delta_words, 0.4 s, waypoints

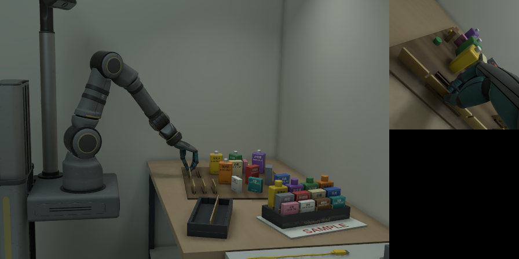R -11 433 1762, 6 100 1, 100 -6 8, 0, tips 13 33 105, 18 46 105, 4 45 106. Base. Camera 470, 0 16 99, 100 -2 0

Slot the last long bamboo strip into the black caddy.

R up 22t501505498i500499500m500496498 B500500500
